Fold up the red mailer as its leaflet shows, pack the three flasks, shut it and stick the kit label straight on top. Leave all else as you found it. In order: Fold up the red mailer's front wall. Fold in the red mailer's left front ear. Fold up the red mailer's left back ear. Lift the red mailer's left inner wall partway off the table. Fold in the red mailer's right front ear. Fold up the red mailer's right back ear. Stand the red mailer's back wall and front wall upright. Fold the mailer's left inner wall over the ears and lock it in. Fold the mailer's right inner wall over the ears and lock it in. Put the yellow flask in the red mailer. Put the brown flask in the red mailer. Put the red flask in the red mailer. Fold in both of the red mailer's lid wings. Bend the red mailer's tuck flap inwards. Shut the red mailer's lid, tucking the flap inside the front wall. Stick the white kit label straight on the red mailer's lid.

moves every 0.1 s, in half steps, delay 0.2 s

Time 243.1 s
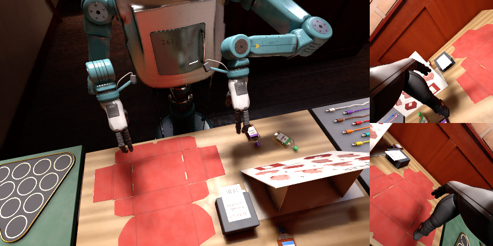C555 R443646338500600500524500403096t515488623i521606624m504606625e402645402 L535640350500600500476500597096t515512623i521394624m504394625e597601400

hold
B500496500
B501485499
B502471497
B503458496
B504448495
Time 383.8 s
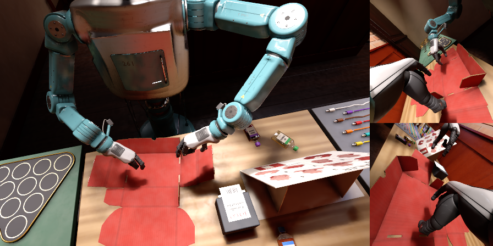C555 R437682330516598492589482458040t516508619i515583617m506544574e353653390 L493663328483598494591518536061t516504624i515401625m506456574e561576376

R472488550494490483500t499504499i500495499 L452528494505482492500t499503499
R468492559495486480500t501512498i502487496m500500498 L444538492505482492500
R458494577493482476500t500501499i500500499m500500501 L432556492504478491500e411520446
R458506584492480475500 L422568491505476490500
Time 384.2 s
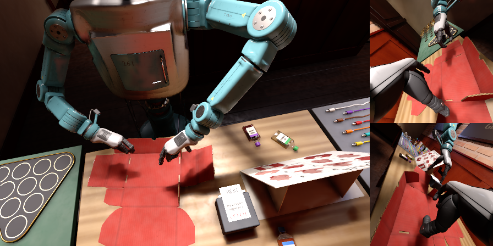C555 R431676341531594488588466466030t515516608i516577609m506544574e341648403 L480670327492600496586509550072t515513623i516395623m506456574e544572364

R466528575494482475500e460464569 L422572491505474490500
R476554557495486477500t500497500e497498565 L438554491503480493500e419538470
R485580542496486481500 L468526498502490496500e467526487
R495574526497490488500 Le496510498
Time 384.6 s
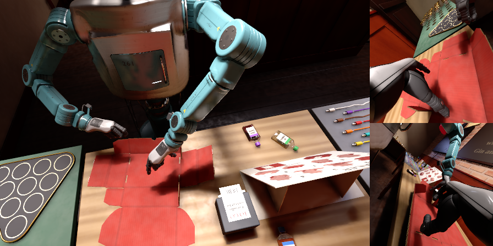C555 R424679357549586489584450479029t516516607i516578608m506544575e332641418 L465684325500600499576501565072t515513623i516395623m506456574e524579355

R500538512499494494500 L502500499
hold
hold
hold
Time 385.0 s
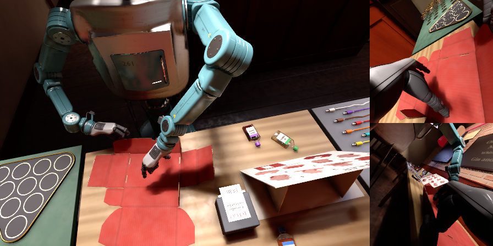C555 R423691362557582490580442485030t516516607i516578608m506544575e336646422 L463685324501600500574499567072t515513623i516395623m506456574e523580354

hold
L500516500
L500542500
R500508496 L500562500e519574500
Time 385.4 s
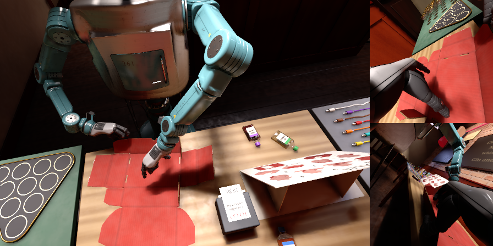C555 R423691362556582490581443485030t516516607i516578608m506544575e336646422 L463686324501600500575500567072t515513623i516395623m506456574e523582354

R501522486 L500566500e524584504
R501524483 L503558501
L500544500
L500532500
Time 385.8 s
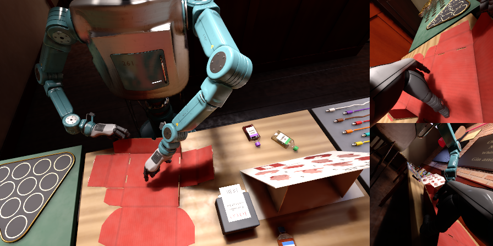C555 R423694360556582490581443485030t516516607i516578608m506544575e339648421 L463698325501600500575499567072t515513623i516395623m506456574e526597355

L501528502e510538508
L502532503e507536508
R501502497500500500500 L504532502t501497501e499526503
Le493518500
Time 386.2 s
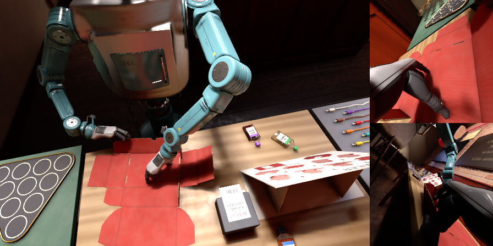C555 R423694359556582490581443486030t516516607i516578608m506544575e339648421 L462701324499600499575502567074t514515622i515395623m506456574e528602356

Ri500500499 Lt501495502
hold
L505532504t501494502
Lt502493502i502500500
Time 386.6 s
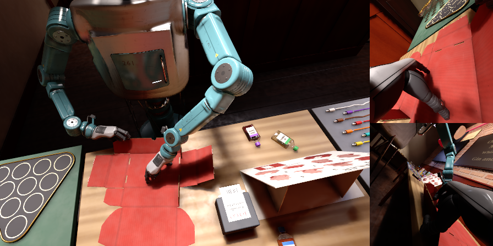C555 R423694359556582490581443486030t516516607i516578607m506544575e339648421 L462701324499600498575502566074t515515621i515396624m506456574e529602356

R499502494 Li502501500
R498502492 Li502503501
Lt501495502i501505502
Lt501498500i502506502
Lt501500500i501508503
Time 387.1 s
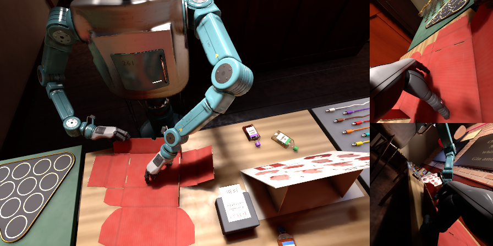C555 R422694359556582490581443486030t516516607i516578607m506544575e339648420 L462701324499600498575502567074t515514621i515396624m506456574e529602356

Lt500502499i501509502
Lt500501500i502510503
Li502510502e491518501
L506532506i502511503e502530508
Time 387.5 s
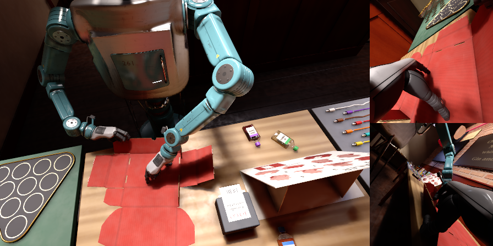C555 R422694359557582490581443486030t516516607i516578607m506544575e339648420 L462701324498600497575504566075t515517620i515398624m506456574e530603356

Li502511503e509538511
Li502511503e511542514
Le511546519
L505532509508500493500t499498501e511550522
